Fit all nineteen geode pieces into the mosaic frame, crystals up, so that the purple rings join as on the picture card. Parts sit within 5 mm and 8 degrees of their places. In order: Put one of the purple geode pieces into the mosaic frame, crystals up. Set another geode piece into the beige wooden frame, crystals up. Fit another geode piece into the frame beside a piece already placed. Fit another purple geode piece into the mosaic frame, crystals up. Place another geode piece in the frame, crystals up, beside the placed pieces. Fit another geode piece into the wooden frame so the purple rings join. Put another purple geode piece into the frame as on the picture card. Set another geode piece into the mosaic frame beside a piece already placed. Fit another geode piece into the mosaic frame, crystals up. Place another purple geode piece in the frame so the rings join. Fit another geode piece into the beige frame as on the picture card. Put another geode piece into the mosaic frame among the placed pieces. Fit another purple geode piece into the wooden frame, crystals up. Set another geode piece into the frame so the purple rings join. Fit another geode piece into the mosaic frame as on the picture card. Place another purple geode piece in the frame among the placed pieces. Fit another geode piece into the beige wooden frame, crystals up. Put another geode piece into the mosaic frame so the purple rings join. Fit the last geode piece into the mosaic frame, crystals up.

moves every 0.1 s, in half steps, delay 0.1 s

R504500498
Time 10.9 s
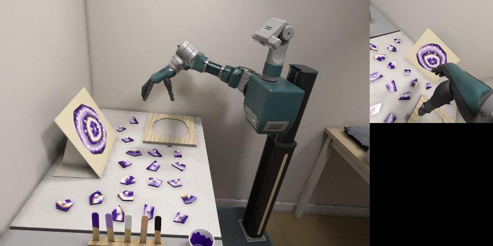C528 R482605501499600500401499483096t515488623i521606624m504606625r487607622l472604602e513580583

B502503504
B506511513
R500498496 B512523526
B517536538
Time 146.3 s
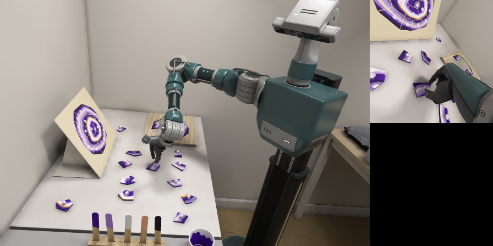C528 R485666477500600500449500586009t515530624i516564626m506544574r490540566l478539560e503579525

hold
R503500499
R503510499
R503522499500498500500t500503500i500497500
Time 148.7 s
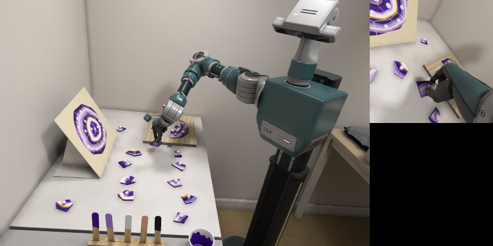C528 R485659510501600499456501590001t515535624i517558626m506545563r490541557l478542551e534575551

R503498628500510500500r499501499
R503500628500510500500
R501500627502508501500
R501500627502508501500e568488513
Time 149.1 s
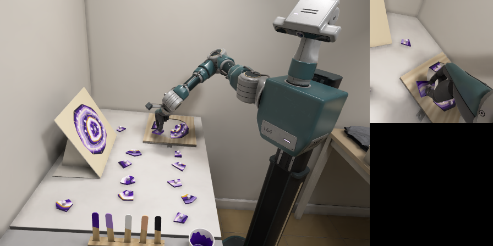C528 R485659537501600499461501592001t516535624i517558626m506545563r490542556l478542551e553571557

R501498627502508501500
R501498627500510500500
R501498624500510500500
R501506610502508501500
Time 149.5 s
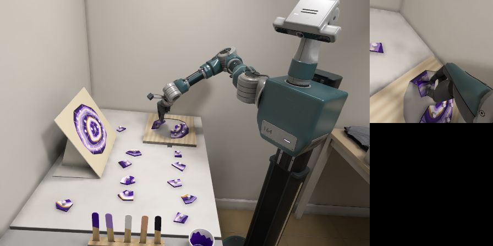C528 R485660564501600499468502595001t516535624i517558626m506545563r490542556l478542551e563569558

R501512591502506501500e500506500
R499522561e493514500
R498530532502502501500
R500530512
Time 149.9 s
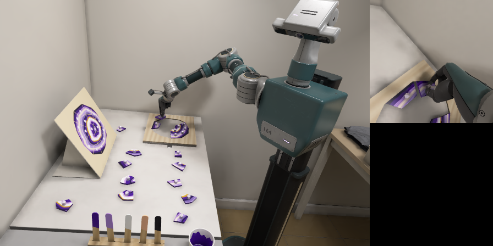C528 R485663579501600499470501595001t516535624i517558626m506545563r490542556l478542551e563570558

R502522501
R499510497
hold
hold
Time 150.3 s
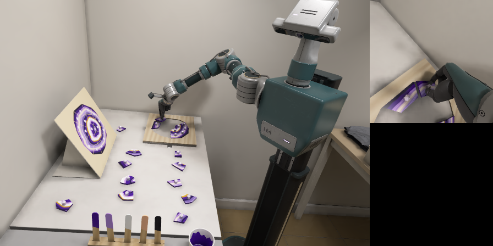C528 R484667580500600500470500596001t516535624i517558626m506545563r490542556l478542551e561572558

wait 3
R499500494
hold
R499500494
hold
hold
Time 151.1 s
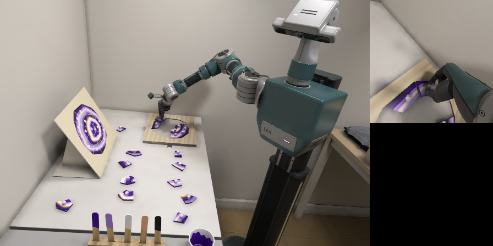C528 R484668579500600500470500596001t516535624i517558626m506545563r490542556l478542551e560572558

hold
R502502497500502500500
R502504497499504502500t503512496r500501500
R502508497
R501508498
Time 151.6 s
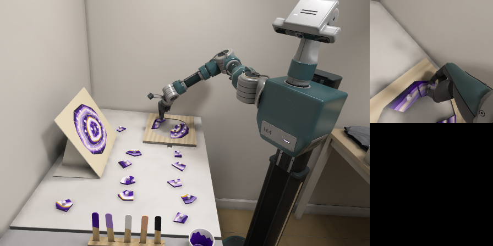C528 R484669579499600499472501596001t516535624i517558626m506545563r490543556l478542551e560572558

R501510498
R498508499
R501498498
hold
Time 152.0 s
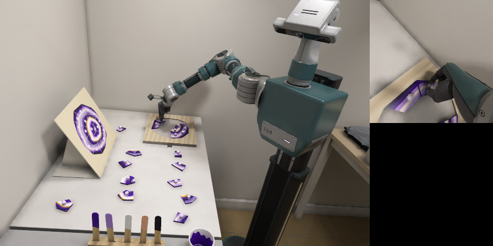C528 R484670579499600499472501596001t517536624i516559626m506545563r490543556l478542551e559573558

Rt501510497i501487495
hold
hold
hold
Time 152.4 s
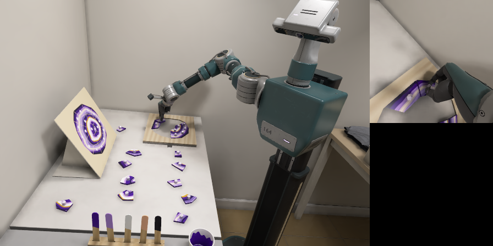C528 R484669579500600499472501596001t517536624i516558625m506545563r490543556l478542551e559572558

hold
R503500499
R504498500
R504498500503498499500
R503500499
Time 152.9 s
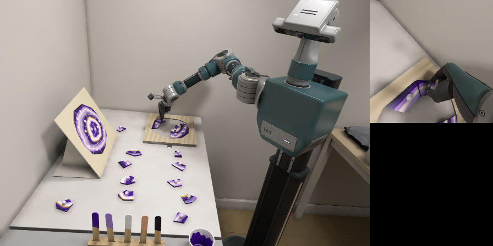C528 R485669579500600499472501596001t517535624i516558625m506545563r490543556l478542551e560572558

R501504498
R501506498
R499506497
R498504496
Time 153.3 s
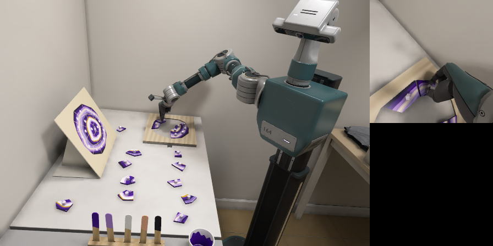C528 R485670580500600500471500596001t517535624i516558625m506545563r490543556l478542551e560572558

R496504495
R495504497
hold
hold
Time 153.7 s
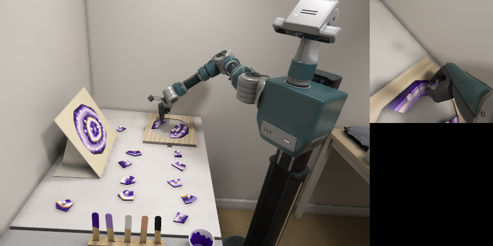C528 R484671579500600500471500596001t516535624i516557625m506545563r490543556l478542551e558573558

R499502497
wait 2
R499500497
R499498497500498500500
R498498496500496500500
R498498496500494500500t500512496
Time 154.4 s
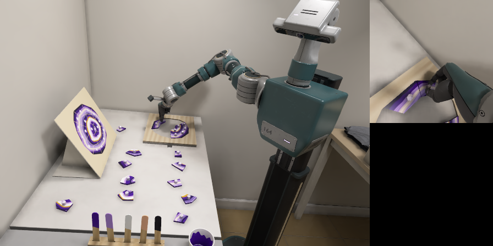C528 R484671579500600500470500596001t516535624i516557625m506545563r490543556l478542551e559573558

R499498494500492500500
R498498496500492500500
R499500497
R501502498
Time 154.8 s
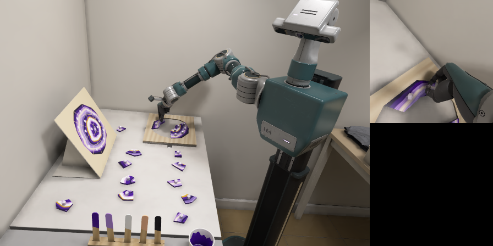C528 R484671579500600500466500594001t516535624i516558625m506545563r490543556l478542551e559572558

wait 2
Rt500506498i501494498
R501500498t500499500i500499500
R501498498i500501500
R501496498t500499500i500502500
R499494497t500498500i500502500
